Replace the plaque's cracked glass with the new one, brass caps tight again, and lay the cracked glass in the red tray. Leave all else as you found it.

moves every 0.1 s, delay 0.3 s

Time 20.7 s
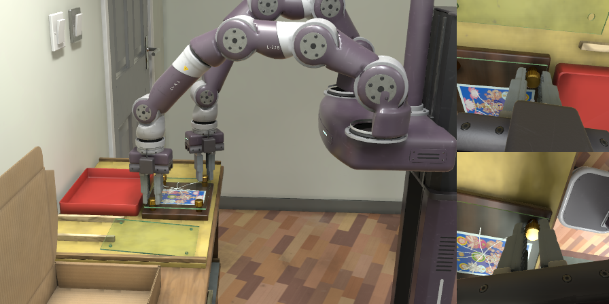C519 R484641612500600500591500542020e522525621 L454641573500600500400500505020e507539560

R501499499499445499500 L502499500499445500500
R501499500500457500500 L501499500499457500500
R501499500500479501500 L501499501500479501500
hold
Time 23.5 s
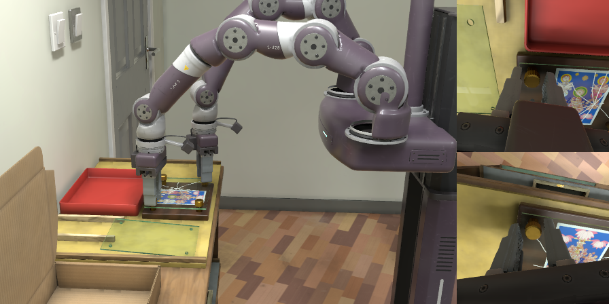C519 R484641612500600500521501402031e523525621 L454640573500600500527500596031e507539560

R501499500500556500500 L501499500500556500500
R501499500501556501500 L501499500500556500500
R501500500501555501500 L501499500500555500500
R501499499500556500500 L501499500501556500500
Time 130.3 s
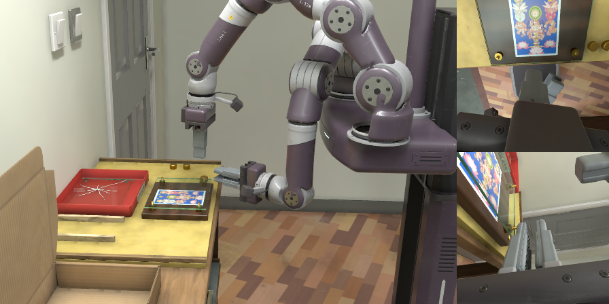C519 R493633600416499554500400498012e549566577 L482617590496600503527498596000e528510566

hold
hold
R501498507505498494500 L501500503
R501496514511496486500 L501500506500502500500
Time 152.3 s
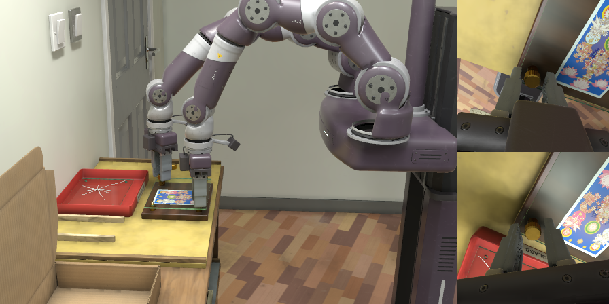C519 R455640613500600500567500426031e509540622 L483640572500600500474500597031e518524560

R501499500500444500500 L501499500500444501500
R501499500500444500500 L501499500500444500500
R501499500500448500500 L501499500499448500500
R501499500500467500500 L501499500499467500500
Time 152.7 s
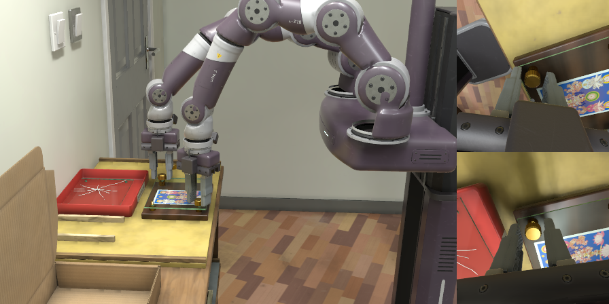C519 R455640613500600500599499490031e509540622 L483640572501600500416501555031e518524560

R501499500500488500500 L501499500500488501500
hold
R501499500500500501469 L501499500500500500468
hold
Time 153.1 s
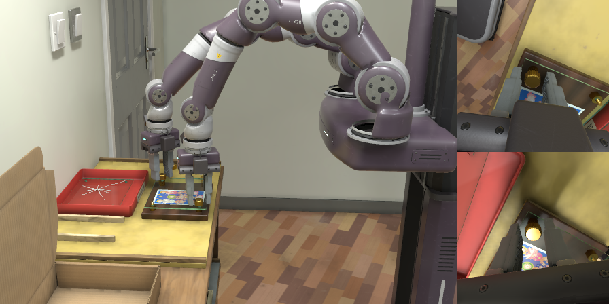C519 R455640613501600501576499564031e509540622 L483640572501600500403501478031e518524560

hold
hold
R502499500499504500500 L501499500500504500500
R502499500500524500500 L501499500500523500500
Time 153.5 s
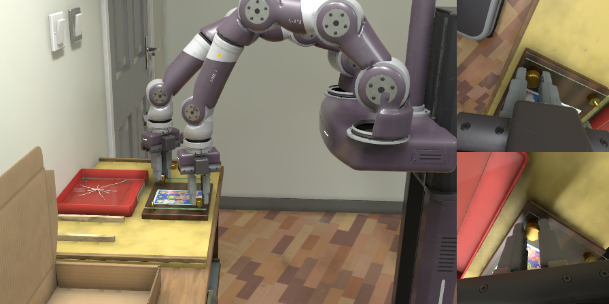C519 R455640613500600501575500566020e509540622 L483640572500600500403500476020e518524560

R501499500500544500500 L501499500501544500500
R501499500500554500500 L501499500501555500500
R501499500500556500500 L501499500500556500500
R501499500501556500500 L501499500500556500500
R501499500501556500500 L501499500500555499500
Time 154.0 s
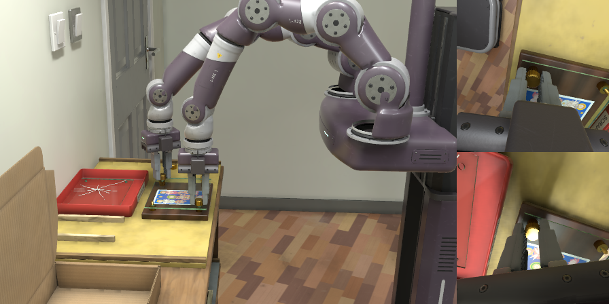C519 R455640613500600500593500537020e509540622 L483640572500600500400500509020e518524560

R501499499500556500500 L501499500500556499500
R501499500500556500500 L501499500500557499500
R501499500501556500500 L501499500500556500500
R501499500501557500500 L501499500501556500500
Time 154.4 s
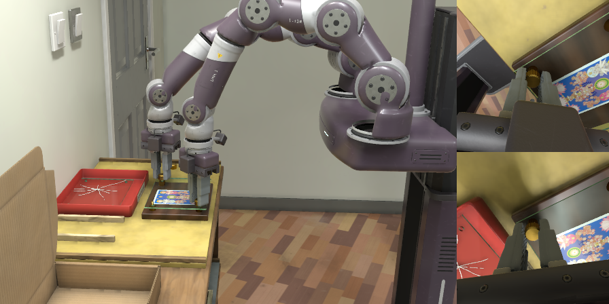C519 R455640613500600500590500456020e509540622 L483640572500600500440500580020e518524560

R501499500501556501500 L501499500501556499500
R501499500501556501500 L501499500500556500500
R501499500501556500500 L501499500500556500500
R501499500501555500500 L501499500500556500500
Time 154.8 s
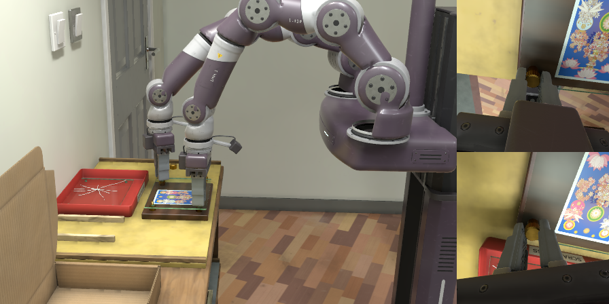C519 R456640613501600500527499404020e509540622 L483640572500600500519500598020e518524560

R501499500501555500500 L501499500501556500500
R501499500501556500500 L501499500501556499500
R501499500501556500500 L501499500500555499500
R501499500501557500500 L501499500500556500500
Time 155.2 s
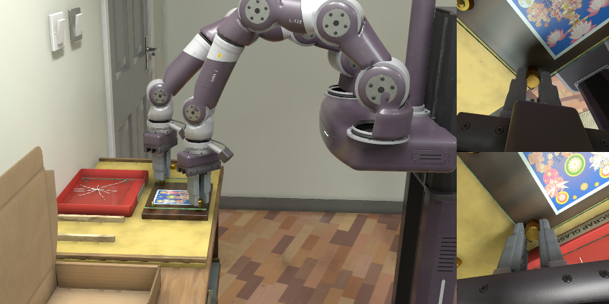C519 R455640613500600500457500410020e510540622 L483640572500600500580500561020e518524560

R501499500501556500500 L501499500500557500500
R501499500500556500500 L501499500501556500500
R501499500500556500500 L501499500501556499500
R501499500501556500500 L501499500500556500500
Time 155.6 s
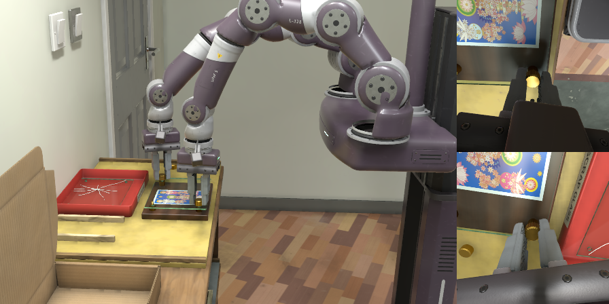C519 R455640613500600500402500482020e510540622 L483640572500600500596500471020e518524560

R502499500501556500500 L501499500500556500500
R502499500501552500500 L501499500500552500500
R502499500501533500500 L501499500500533500500
hold
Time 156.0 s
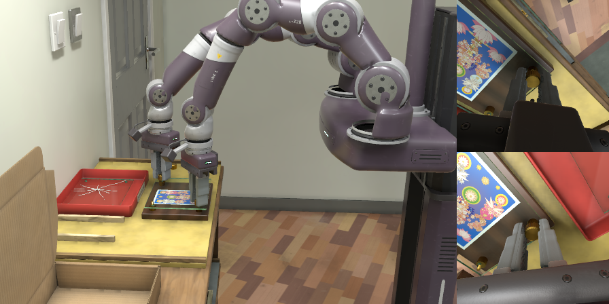C519 R455640613500600500421500561020e509540622 L483640572500600500543500410020e518524560

hold
hold
R501499500500500501511 L501499500500500500511
hold
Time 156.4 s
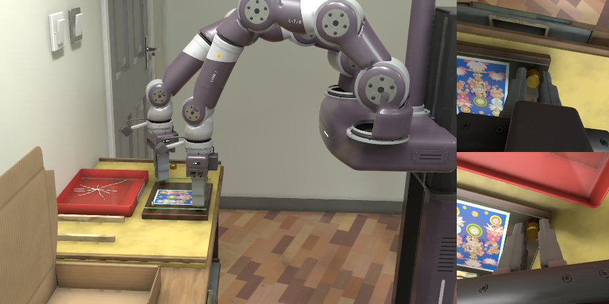C519 R455640613500600500460500592020e509540622 L483640572500600500494500400019e518524560

hold
hold
R501499500500487500500 L501500500500487500500
R501499500500465500500 L501500500500465500500
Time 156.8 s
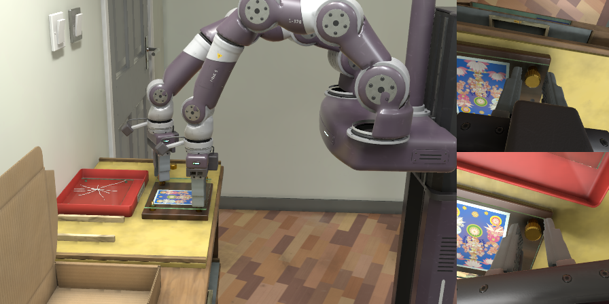C519 R455640613500600500460500592031e510540622 L483640572500600500494500400030e518524560

R501499500500449500500 L501499499500450500500
R501499500500445500500 L501499499500445501500
R501499500500444500500 L501499500499444501500
R501499500500443500500 L501499500499443500500
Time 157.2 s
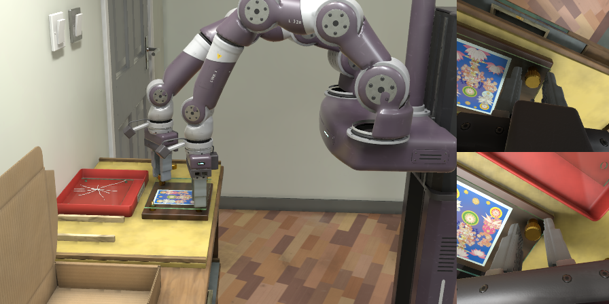C519 R455640613500600500432500573031e510540622 L483640572500600500527500404030e518524560

R501499500499444500500 L500499500500444500500
R501499500499444499500 L501499500500444500500
R501499500500444500500 L501499500500444500500
R501499500500444500500 L501499500499444500500
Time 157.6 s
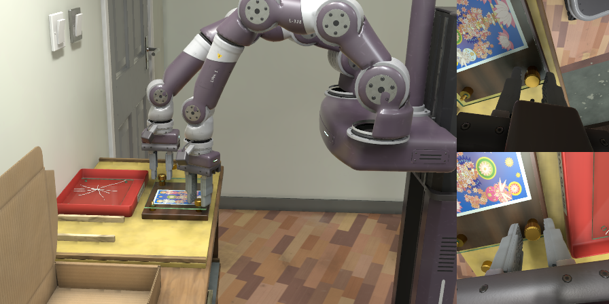C519 R455641613499600500400499498031e510540622 L483640572500600500590500456030e518524560

R502499500500444500500 L501499500499444500500
R501499500499444500500 L501499500499444501500
R501499500499444500500 L501499500500444501500
R501499500500444500500 L501499500500444500500
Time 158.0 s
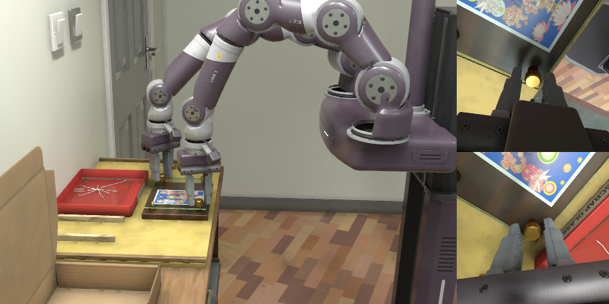C519 R455641613500600500426500432031e510540622 L483640572500600500596500526030e518524560

R501499500500444500500 L501499500500443500500
R501499500500444500500 L501499500500444500500
R501499500500444500500 L501499500500444500500
R501499500500444500500 L501499500499444500500
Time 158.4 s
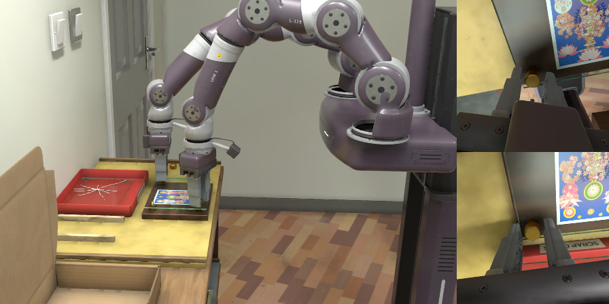C519 R455641613500600500501500400031e510540622 L483640572500600500545500589030e518524560

R501499500500444500500 L501499500499444501500
R501499500500444500500 L501499500500445501500
R501499500499444500500 L501499500500444500500
R501499500499444500500 L501499500500444500500
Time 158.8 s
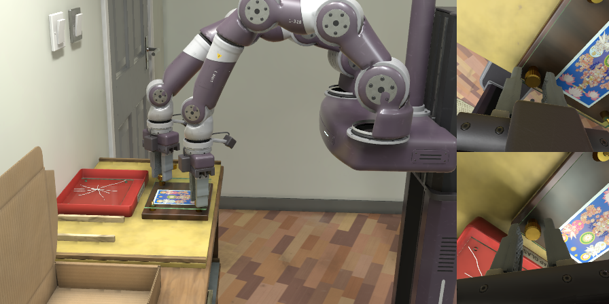C519 R455641613500600500575500434031e510540622 L483640572500600500463500593030e518524560

R501499500500444500500 L500500500499444501500
R501498500500444500500 L501500500499443501500
R501499500500457500500 L501499500500457500500
R501499500500479500500 L501498500500479500500
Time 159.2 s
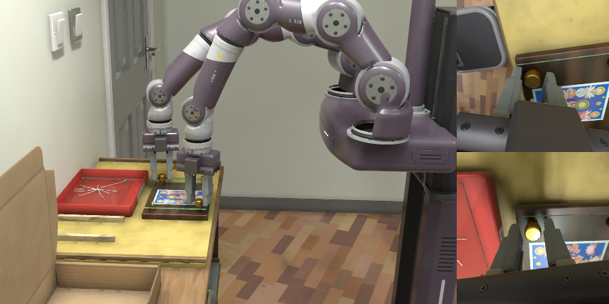C519 R455641613500600500598500522031e510540622 L483640572500600500403500526030e518524560

hold
hold
R501499500500500501469 L501500500500501500469
hold
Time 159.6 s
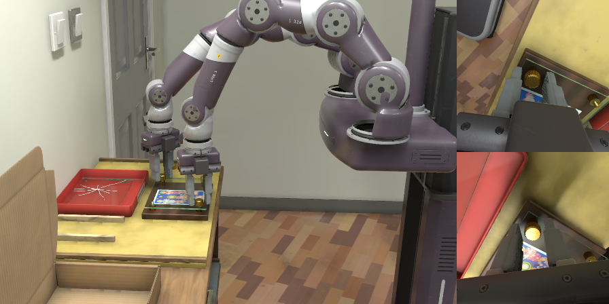C519 R455641613501600500575499566031e510540622 L483640572501600500403500475030e518524560

hold
hold
R501499500500513500500 L501499500500512500500
R501499500500535500500 L501499500501535500500
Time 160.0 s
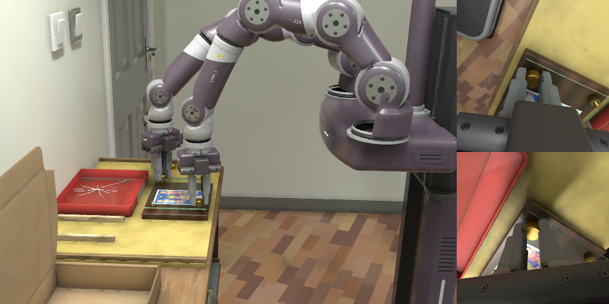C519 R455640613500600500575500566020e510540622 L483640572501600500403501476020e518524560

R501499500500550500500 L501499500501551500500
R501499500500556500500 L501499500501556500500
R501499500500556500500 L501499500500556500500
R501499500501556500500 L501499500500556500500
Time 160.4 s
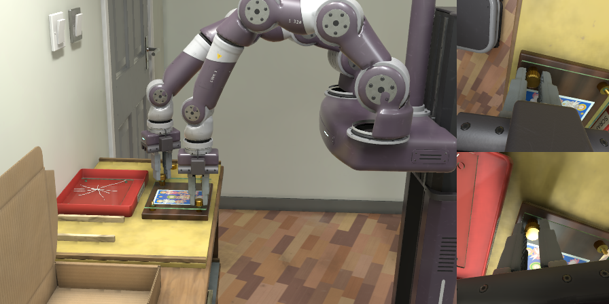C519 R455641613500600500593500538020e510540622 L483640572500600500400500509020e518524560

R501499500501556500500 L501499500501556500500
R501499500500556500500 L501499500501555500500
R501499500500557500500 L501499500500556500500
R501499500501556500500 L501499500500556500500
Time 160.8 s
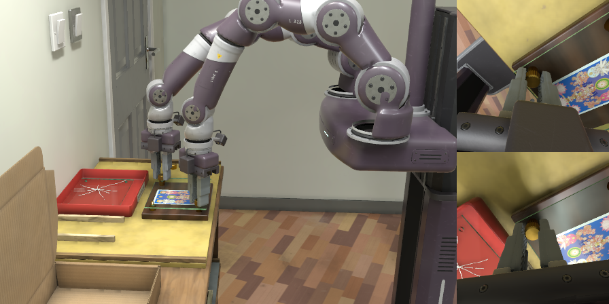C519 R455641613500600500590500457020e510540622 L483640572500600499440500580020e518524560

R501499500501556500500 L501499500500556499500
R501499500501556501500 L501499500500556499500
R501499500501556501500 L501499500501556500500
R501499500501556500500 L501499500501556500500
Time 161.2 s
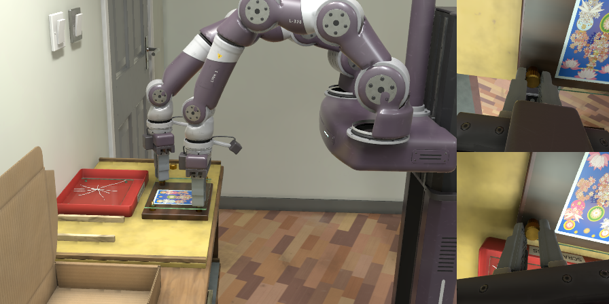C519 R455641613501600500537500407020e510540622 L483640572500600500509500600020e518524560

R501499500501556500500 L501499499501556499500
R501499500501556500500 L501499499500556499500
R501499500501556500500 L501499500500557500500
R501499500501556500500 L501499500500557500500
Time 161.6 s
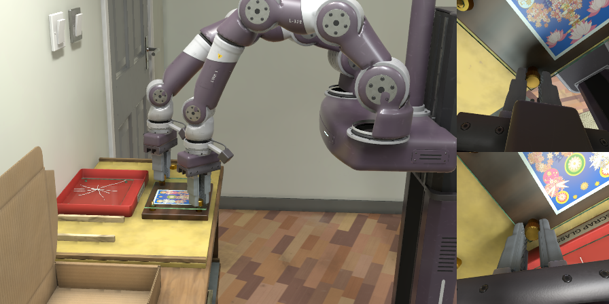C519 R455641613500600500448500415020e510540622 L483641572499600500585500552020e518524560

R501499500501556500500 L501499500500556500500
R501499500501556500500 L501499500500556499500
R501499500501556500500 L501499500500556499500
R501499500501556500500 L501499500501556499500
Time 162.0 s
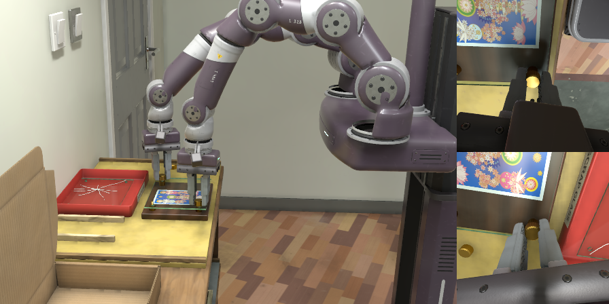C519 R455641613500600500404500472020e510540622 L483641572500600500598500481020e518524560

R501499500501556501500 L501499500501556500500
R501499500501557501500 L501499500501556500500
R501499500500544501500 L501499500500544500500
R501499500500521500500 L501499500500521500500
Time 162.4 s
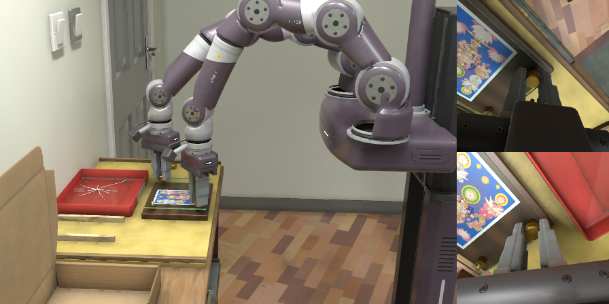C519 R455641613500600500420500560020e510540622 L483641572501600500543500410020e518524560

hold
hold
R501499500500500500511 L501499500500500500511
hold
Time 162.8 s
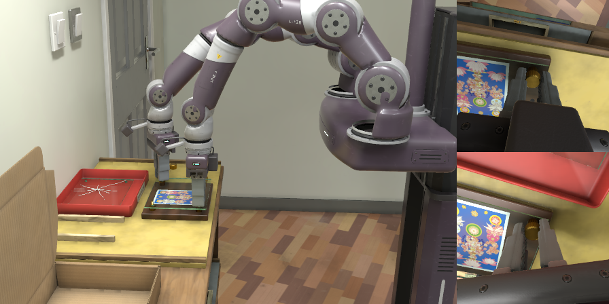C519 R455641613500600500460500592020e510540622 L483641572500600500494500400020e518524560

hold
hold
R501499500500496500500 L501499500500497500500
R501499500500478500500 L501499500500478500500
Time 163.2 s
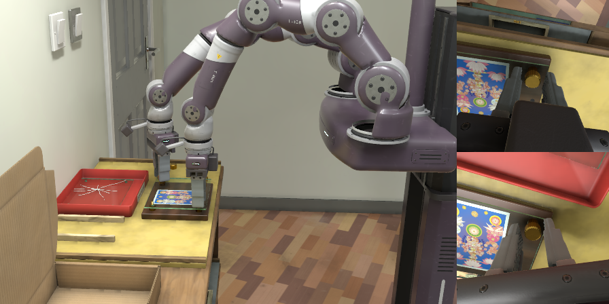C519 R455641613500600500460500592031e510540622 L483641572500600500494500400031e518524560

R501499500500458500500 L501499500500458501500
R501499500500449500500 L501499500500449501500
R501499500499447500500 L501499500500447500500
R501499500499447500500 L501499500500447500500
R501499500499446500500 L501499500499446500500
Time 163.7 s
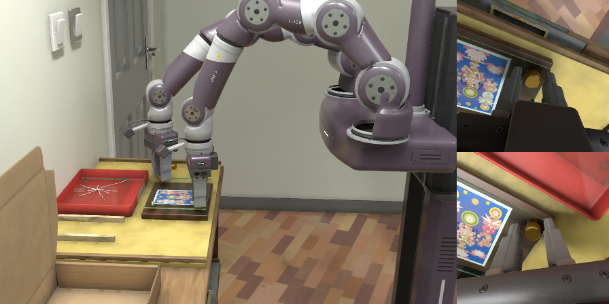C519 R455641613500600500440500580031e510541622 L483641572500600500516500401031e518524560

R502499500500446500500 L501499500499446500500
R502499500500446500500 L501499500500446500500
R501499500499447500500 L501499500500447501500
R501499500499447500500 L501499499499447500500
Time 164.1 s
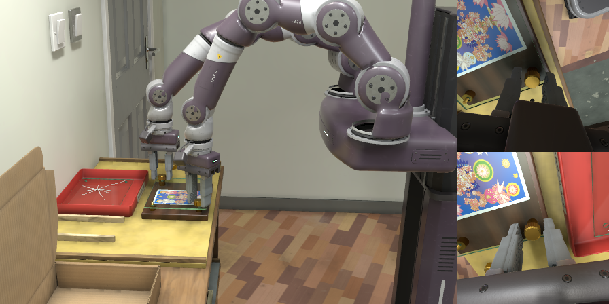C519 R455641613500600500401500514031e510540622 L483641572500600501581500442031e518524560

R501499500500447500500 L501499500499446500500
R501499500500446500500 L500500500500446500500
R501499500499446500500 L501500500500446500500
R501499500499447500500 L501499500500447500500
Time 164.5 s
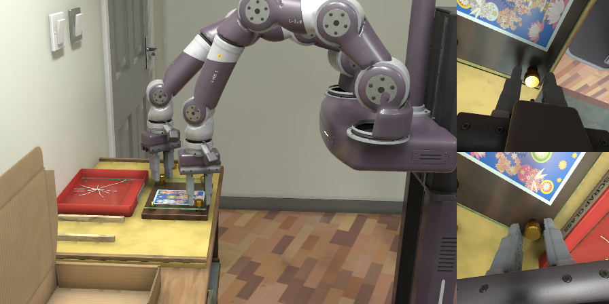C519 R455641613500600500427500432031e510540622 L483640572500600500596500527031e518524560

R501499500500447500500 L501499500499447501500
R501499500500446500500 L501499500499446501500
R501499500500446500500 L501499500500447500500
R501499500500446500500 L501499500500446500500
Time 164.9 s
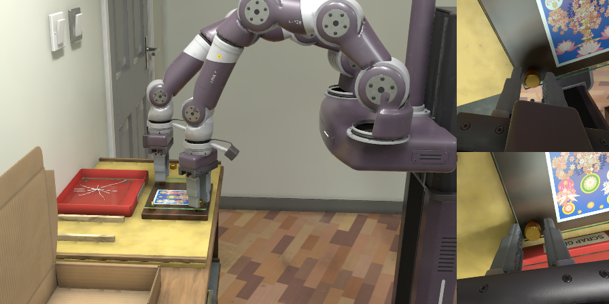C519 R455641613500600499498499400031e510540622 L483641572500600500547500588031e518524560

R501499500500446500500 L501499500500446500500
R501499500500447500500 L501499500500446501500
R501499500499447500500 L501499500500447501500
R501499500499447500500 L501499500500447500500
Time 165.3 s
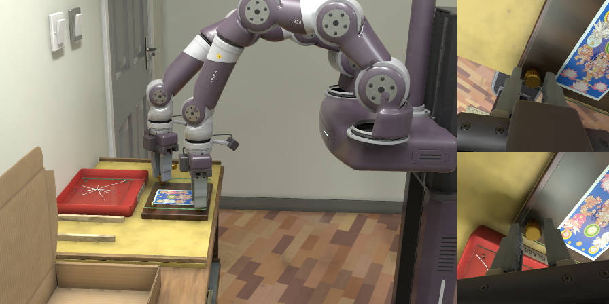C519 R455641613500600500563500422031e510540622 L483641572500600500480500598031e518524560

R501499500500446500500 L501499500499446500500
R501499500500446500500 L501499500499446500500
R501499500500446500500 L501499500500446501500
R501499500499446500500 L500499500500447501500
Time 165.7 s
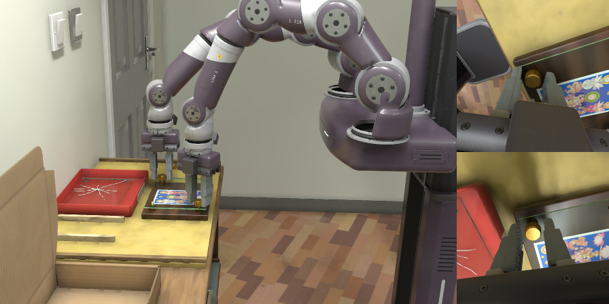C519 R455641613500600500600500501031e510541622 L483641572500600500411500545031e518524560

R501499500499447500500 L501499500500447500500
R501499500500450500500 L501499500500450500500
R501499500500469500500 L501499500499468500500
R501499500500489500500
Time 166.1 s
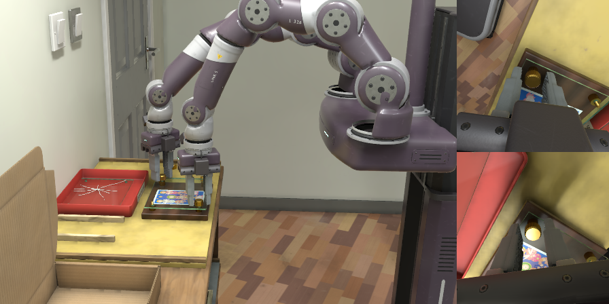C519 R455641613501600500569500572031e510541622 L483641572500600500405500468031e518524560

R501499500
R501499500500500501469 L501499500500500501469
hold
hold
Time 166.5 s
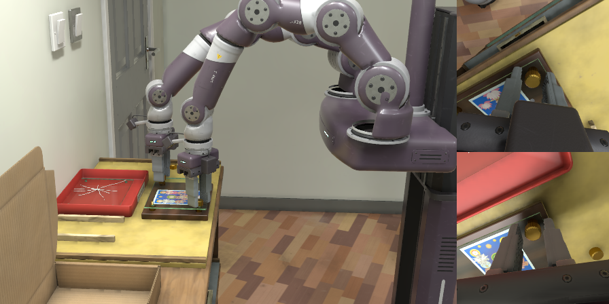C519 R455641613501600500528499596031e510541622 L483640572501600500431500427031e518525560

L501499500500501500500
R502499500500504500500 L501499500500504500500
R502499500500523500500 L501499500500523500500
R502499500500543500500 L501499500501543500500
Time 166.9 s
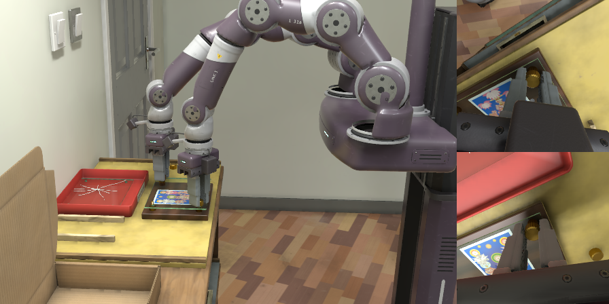C519 R455641613500600500528500596020e510540622 L483641572500600500432500427020e518524560

R502499500500553500500 L501499500501553500500
R501499499500554500500 L501499500500554499500
R501499499500555500500 L501499500500555499500
R501499499501556500500 L501499500501556499500
